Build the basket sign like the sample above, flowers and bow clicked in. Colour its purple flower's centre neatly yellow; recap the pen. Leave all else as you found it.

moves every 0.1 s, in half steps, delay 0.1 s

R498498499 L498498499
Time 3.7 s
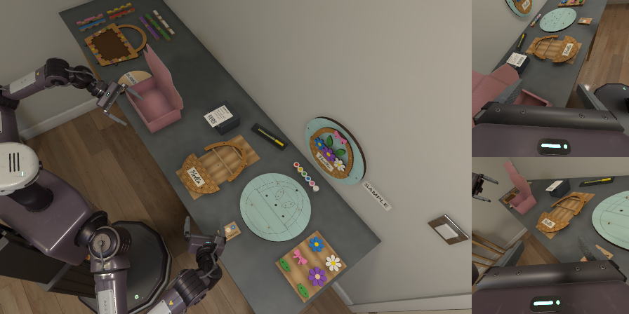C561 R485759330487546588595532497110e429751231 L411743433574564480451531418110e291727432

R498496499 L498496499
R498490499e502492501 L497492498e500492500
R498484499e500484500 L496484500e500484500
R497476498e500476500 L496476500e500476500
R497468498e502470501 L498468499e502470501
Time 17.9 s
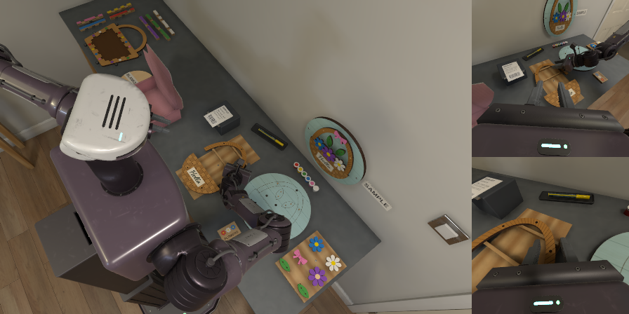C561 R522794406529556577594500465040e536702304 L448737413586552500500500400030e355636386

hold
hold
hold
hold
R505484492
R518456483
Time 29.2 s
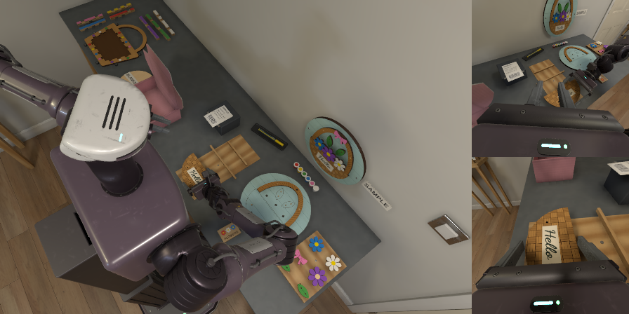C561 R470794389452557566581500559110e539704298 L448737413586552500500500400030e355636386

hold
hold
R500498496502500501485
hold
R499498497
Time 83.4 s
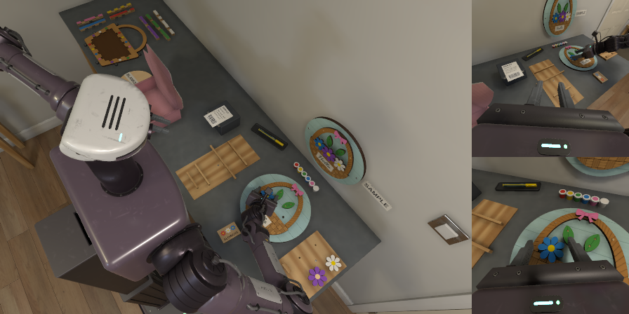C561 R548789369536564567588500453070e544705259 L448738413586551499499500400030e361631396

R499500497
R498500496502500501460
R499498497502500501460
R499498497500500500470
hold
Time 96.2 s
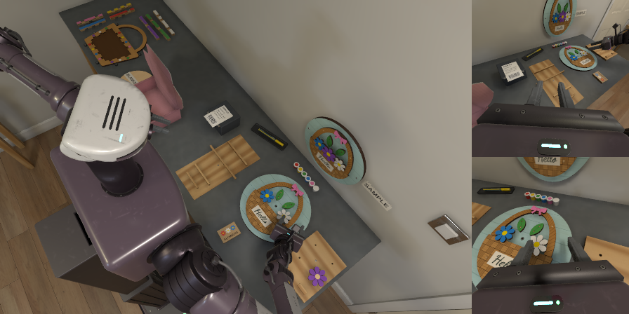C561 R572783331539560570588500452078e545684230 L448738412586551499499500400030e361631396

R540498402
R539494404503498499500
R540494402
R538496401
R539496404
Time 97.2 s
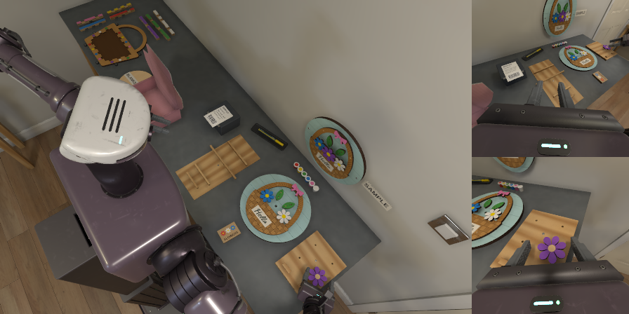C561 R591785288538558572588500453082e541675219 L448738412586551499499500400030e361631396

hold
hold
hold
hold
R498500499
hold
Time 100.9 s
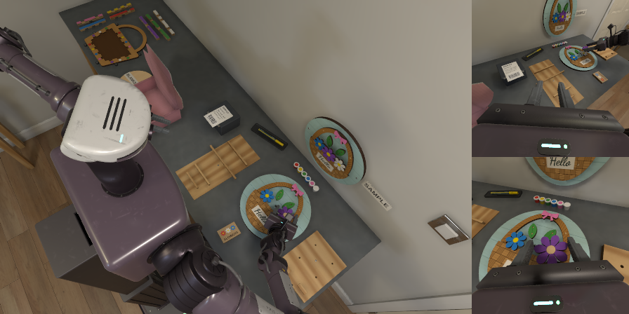C561 R562783352538558572588500453069e547696245 L448738413586551499499500400030e361631396

R476520544500498500500
R486530522
R494520506
R498506499
hold
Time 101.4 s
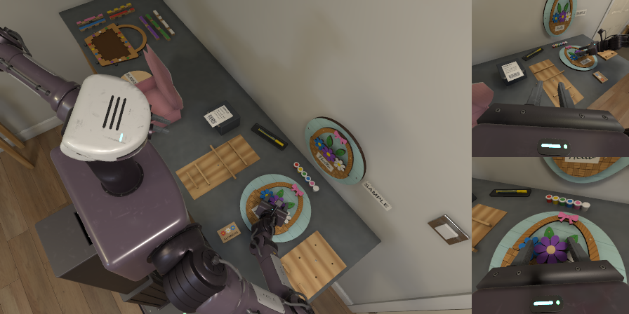C561 R558788361538558572588500453069e545701252 L448738413586551499499500400030e361631396

hold
hold
hold
R500500496503504499500
R502504494504508500500
R500510496
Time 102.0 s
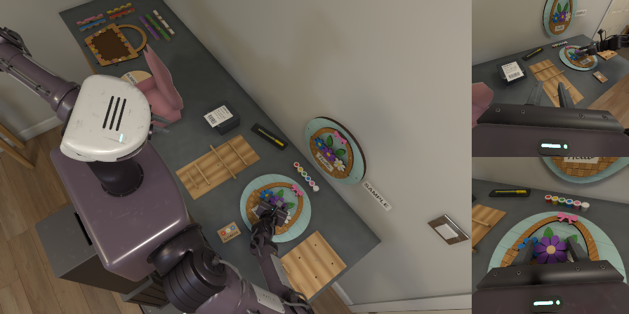C561 R558789361539558572587501451069e545702252 L448738413586551499499500400030e361631396

R499512497
R499512497
R499514497
R499514497
R498516496
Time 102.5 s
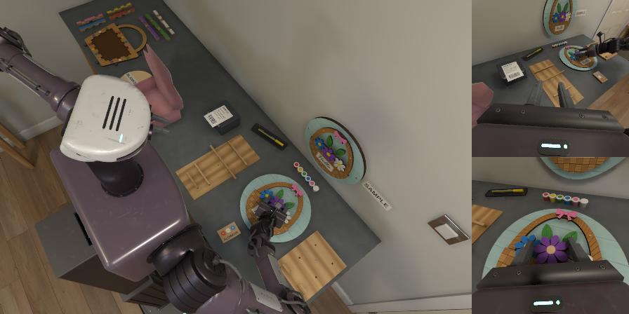C561 R558792361540557572587501450069e544704253 L448738413586551499499500400030e361631396

R498516496
hold
R499506497496500502500
R498496496
R498494496
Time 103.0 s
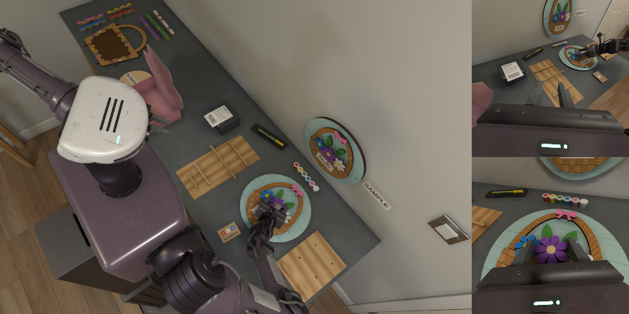C561 R558792361541557572587501450069e544704253 L448738413586551499499500400030e361631396

hold
R498492499
hold
hold
hold
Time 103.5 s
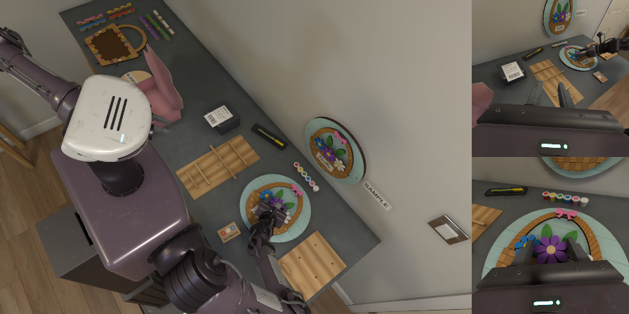C561 R558792361540558571587501450069e544704253 L448738413586551499500500400030e361631395

hold
R499496497
hold
R498496496501500498511
hold
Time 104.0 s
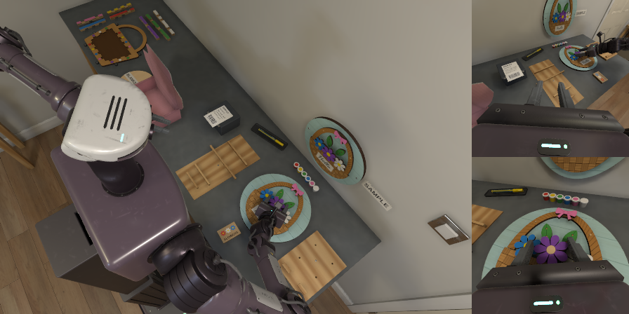C561 R558791361540557571587501450069e544704253 L448738413586551499499500400030e361631395

hold
hold
hold
R499500494
R498486496e508490498 L517500485501506503490
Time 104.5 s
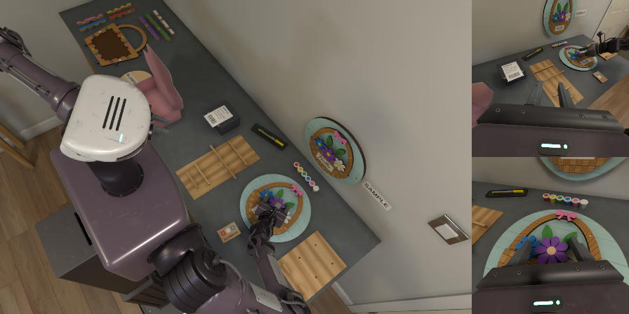C561 R558791361541557571587501450080e544704253 L448738413586551499499500400030e361631396

R492454497500498500500e516474486 L554502461502520504500
R483436501500490500500 L582502444502530504500
R470442506500478500500 L589504436501532506500
R457454508500466500460 L587504435501534506500
R450460508500462500460 L586504437502534504500
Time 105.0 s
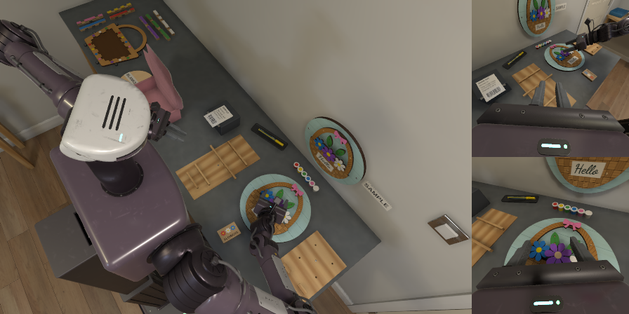C561 R552777362529557577593501464080e548695248 L468739399581555478474500403020e366639408

R447462508500462500460 L586502437502532504500
R445462507498462499500 L586502437501532506500
R443462506498462499460 L585504438503534507500
R445462507500462500472 L587504440504534505500
R446462506500462500500 L569502452502526504500
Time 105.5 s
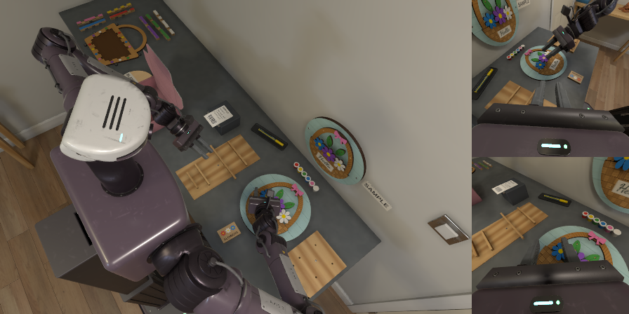C561 R537767365501558582600500499036e552687245 L492740382568559456445501417020e382658424

R447462504500462500500 L534500474501512503500
R445462505500462500500
R442460505498462499500
R443460503498462499500
R446462506500462500500
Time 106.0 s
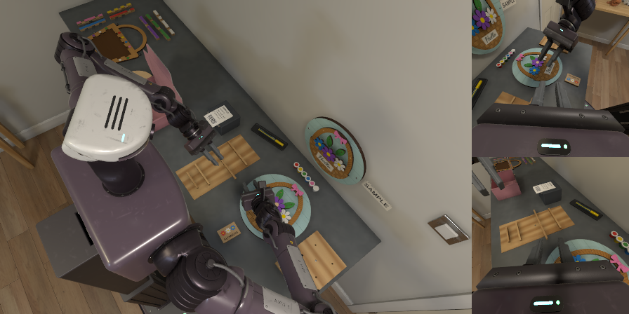C561 R522757367472559576594499535030e556681248 L496740379564560452440500420020e387662427

R449464505499462502500
R450462503497462501500
R448462502498462499500e518478542
R447462501500462500500e517476547
R445462500500462500500
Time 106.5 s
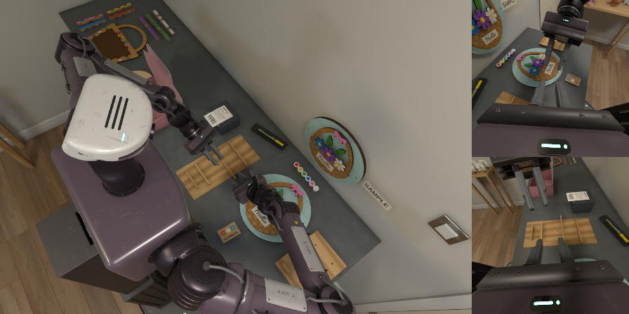C561 R508747368447559561575500566030e560676258 L497741379564560452440500420020e387662427

R448462500498464499500
R460468500498470499500
R479484499500484500500
hold
hold
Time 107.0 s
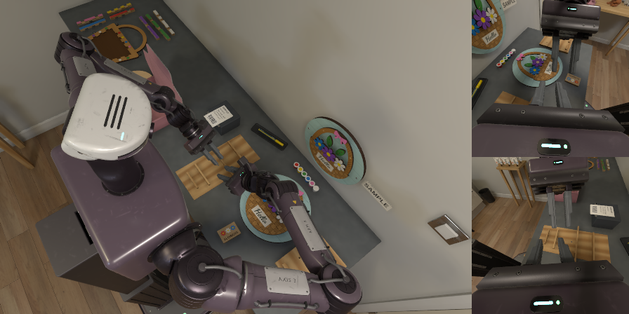C561 R500741369436560548560500580030e562672266 L497741379564560452440500420020e387662427

hold
hold
hold
R498508499e501510503 L498508499e505510503
R499524497e501526503 L499524497e505526503
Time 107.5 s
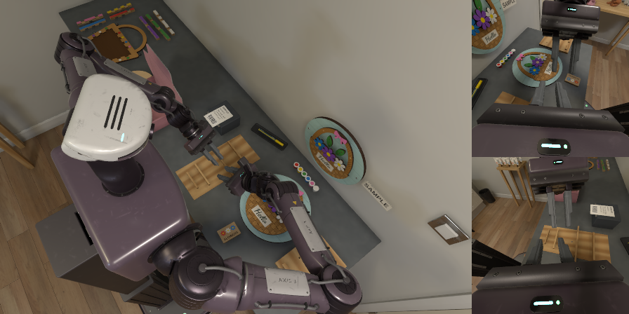C561 R500742369436560548560500580030e562673266 L496742379564560452440500420020e387662427

R499538497e500540500 L499538497e503542502
R499544497e499546502 L499546497e503548502
R499544497e499544502 L499544497e503546502
R499536497e500538500 L499534497e502540501
R499520497e502524501 L499518497e503524499
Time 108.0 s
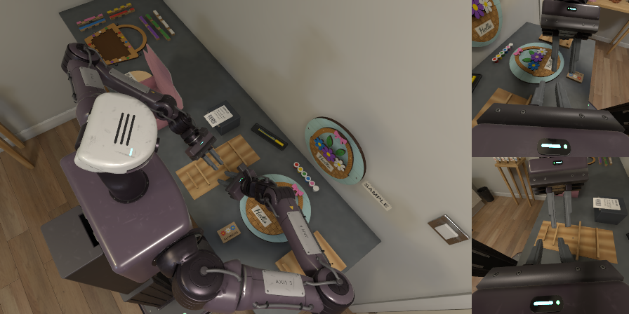C561 R500753369436560548560500580030e562685266 L497753379564560452440500420020e387674427

hold
hold
hold
hold
hold
B503500500
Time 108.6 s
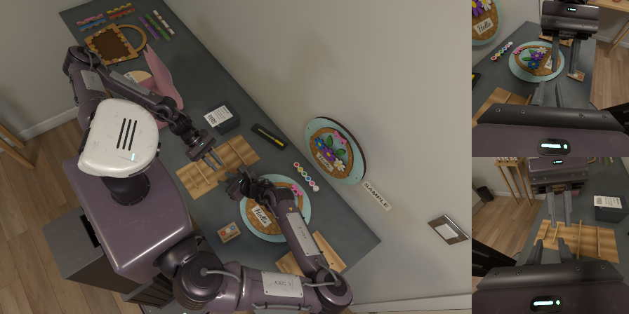C561 R500754369436560548560500580030e562685266 L497754379564560452440500420020e387674427

B512500500
B524500500
B534500500
B541500500
B543500500
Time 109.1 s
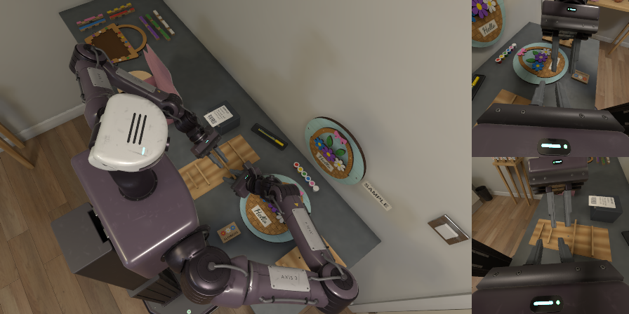C561 R509754375436560548560500580030e573685274 L505753386565560452440500420020e399675435

B541500500
B534500500
B525500500
B514500500
hold
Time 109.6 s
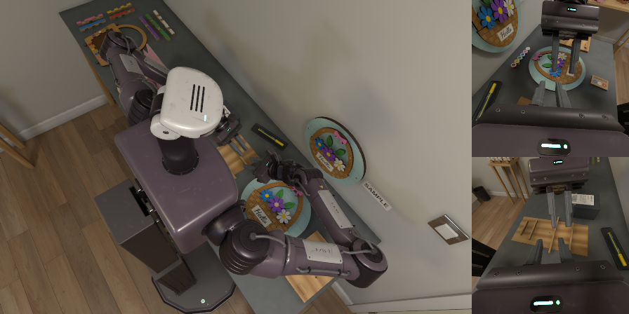C561 R525754387436560548560500580030e587685283 L522754397564560452440500420020e411674445

hold
hold
hold
hold
hold
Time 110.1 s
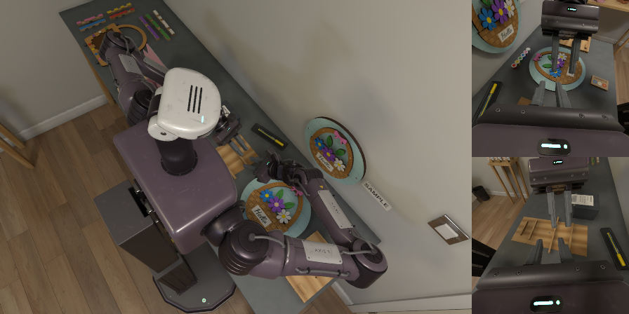C561 R524754386436560548560500580030e587685284 L521753397565560452440500420020e412675445

hold
hold
hold
hold
R544492505 L521518530
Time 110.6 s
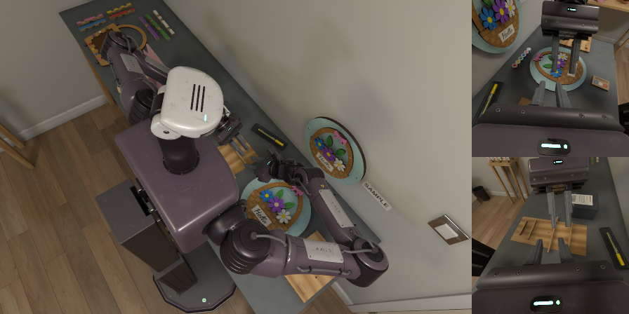C561 R524754386436560548560500580030e587685284 L521754397564560452440500420020e412674445

R591486511 L542536563500502500500
R607482515 L554542575
R606482514 L552542574500502500500
R601482513 L547542571
R599482512 L545540570
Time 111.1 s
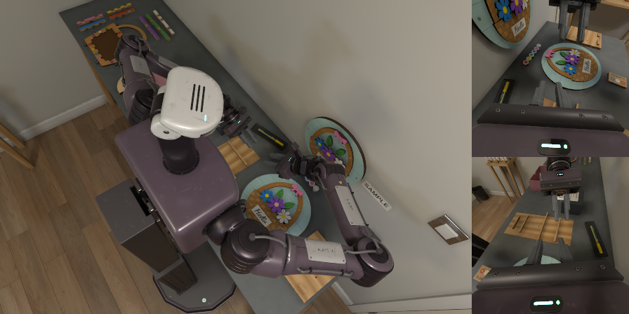C561 R549750390436560548560500580030e588679284 L533764415564559451439500421020e425682449

R599480512 L545540570501502498500
R593482510 L549540572
R558490506 L550540573502502501500
R519496500 L549542572
L545546560
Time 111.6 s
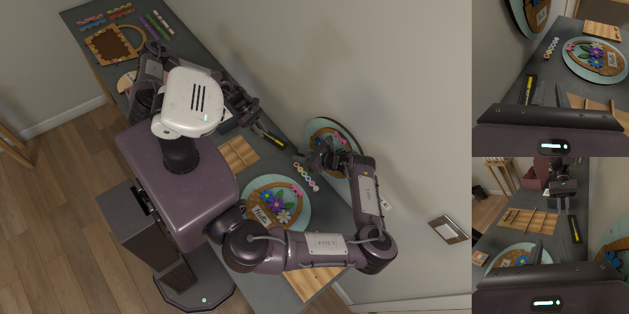C561 R571747393436560548560500580030e589675290 L547775435563559450437500422020e443690451

L537550543500500500500
L530554520
R497500498502500501500 L525554502
L512534496
L502510497503500499500
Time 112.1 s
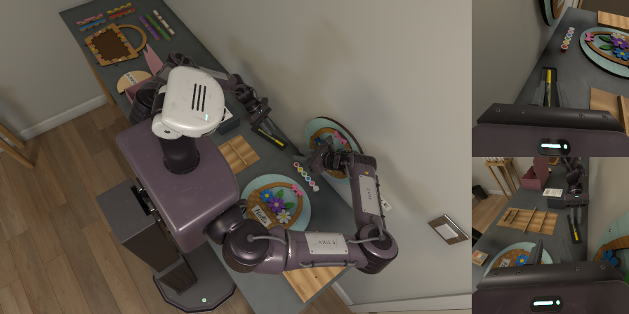C561 R570747393436559549560500580030e589676289 L556790443562559449437499422020e458699447

hold
hold
hold
R499498497
L500496500
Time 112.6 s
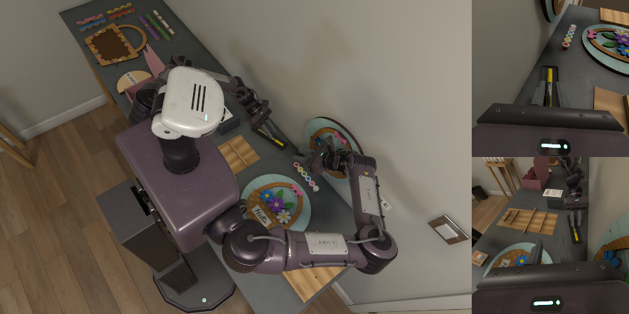C561 R570746393436559549560500580030e589676289 L556790443563559449437500422020e457699447

R500498496 L501496498
hold
hold
hold
L503510492500498500500
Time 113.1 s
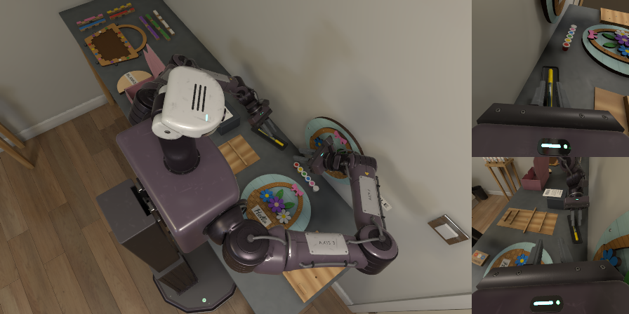C561 R570746393436559549560500580030e589675289 L557790443563559449437500422020e458698447

L509522487500496500500
L510522485
L507518490500498500500
L500518496
L498514496
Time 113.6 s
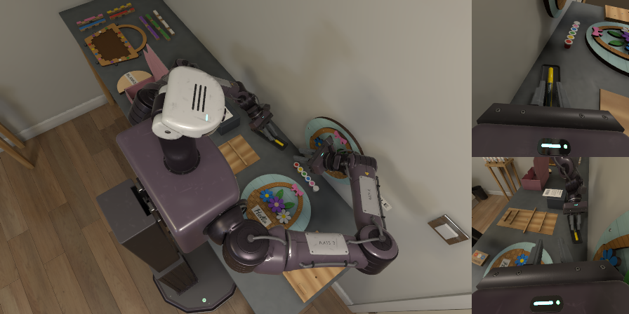C561 R571746393436559549560500580030e589675289 L559796440564559451439500421020e461702444

L498506499
hold
hold
L499498497500500500480
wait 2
L497498498
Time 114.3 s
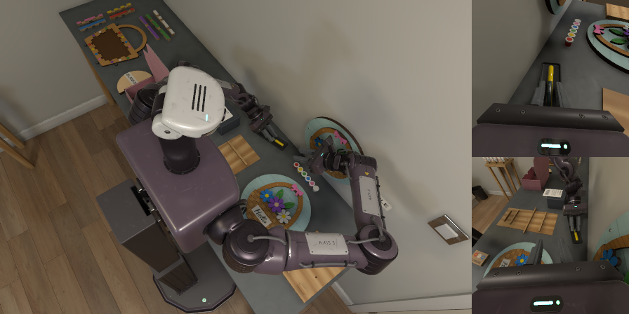C561 R571746393436559549560500580030e589675289 L559797441564559451439500421011e461703444

hold
hold
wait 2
R483518508 L496468495
R468538520 L489440491
R462546525 L468440479
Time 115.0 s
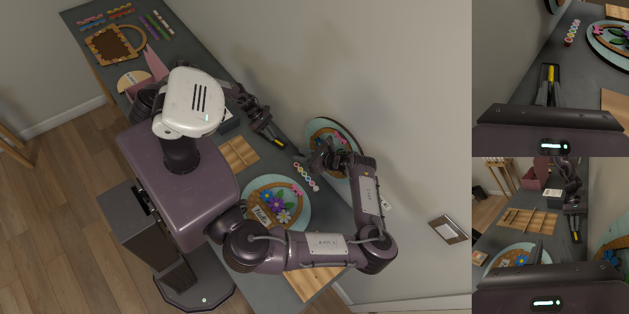C561 R568749394436559549560500580030e588678292 L558793440564559451439500421011e457699447

R465544525 L444458461
R463544524 L427474448
R464544522 L418488439500498500500
R464544522 L414496437
R464544522 L422496440
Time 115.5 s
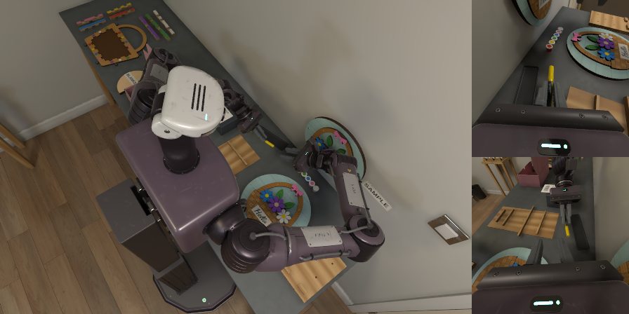C561 R559762402435559548560500580030e586686300 L540785428564560452440500420011e435692449

R466544523 L453496462498500499500
R468546524 L484498485
R468546524
R467544521
R464544522
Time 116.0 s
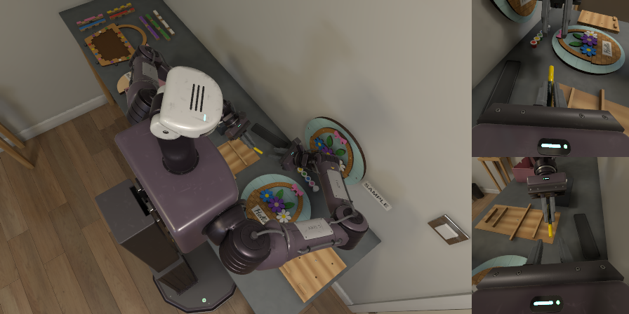C561 R549775409435559548560500580030e581694309 L532785422564559452440500420011e430691448

R464542522
R465532520
R468524520
R468516520
R474508519
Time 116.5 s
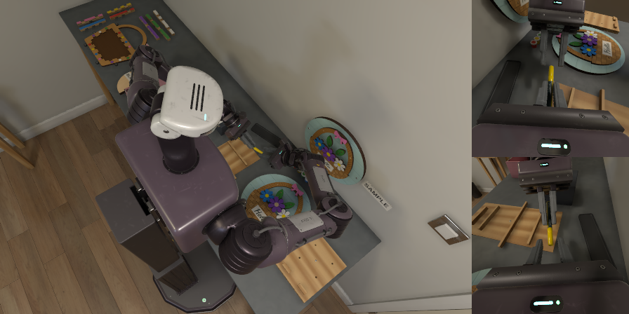C561 R540785416436559548560500580030e575700317 L532784422564559452440500420011e430691448

R483502508
R493498500
hold
L499498497
hold
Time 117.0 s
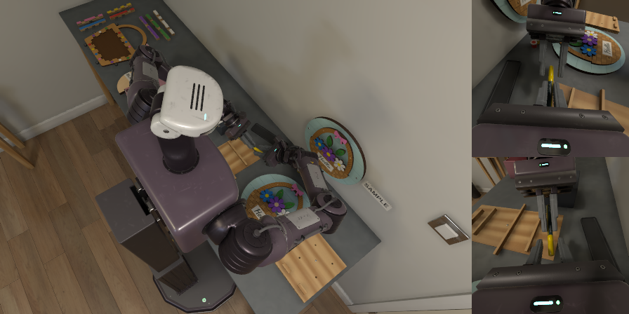C561 R537785418436559549560500580030e574701319 L532784422564559452440500420011e430691448

hold
R499498497500500500470
hold
hold
hold
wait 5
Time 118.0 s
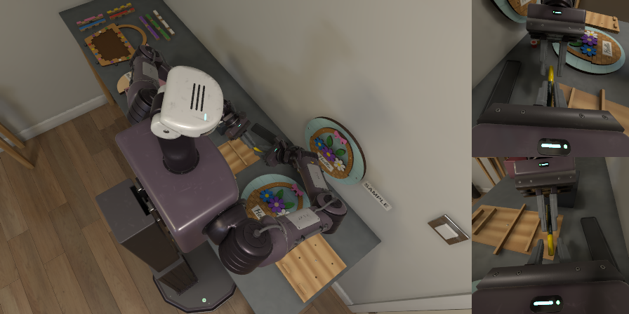C561 R537785418436559549560500580012e574701319 L532784422564559452440500420011e430691448

hold
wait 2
L492498505
L483498511
L472500518
L465500525
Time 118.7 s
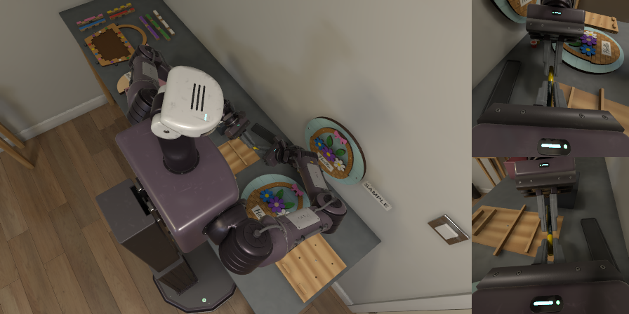C561 R537785418436559549560500580011e574701319 L530784423564559451440500420011e428690448

L467496521
L468498520
L480500513
L493500503
L499498497
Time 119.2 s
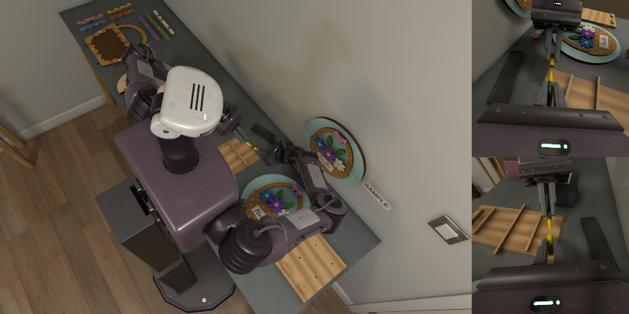C561 R537785418436559549560500580011e574701319 L523784429564559452440500420011e424687448

hold
hold
hold
R531498475
R557498453 L497496491503500502500
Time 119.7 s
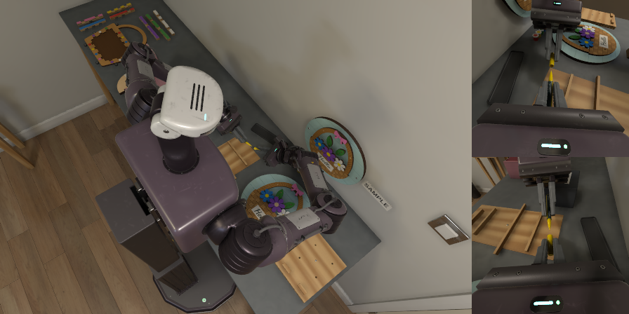C561 R539785416436559548560500580011e575700317 L523784429564559452440500420011e424687448

R544498462500500500500 L483488460510502511500
R513498484 L471480427517502521500
L493482412521502523500e504486505
L525488409518504524500e543508514
L548490412516504523500
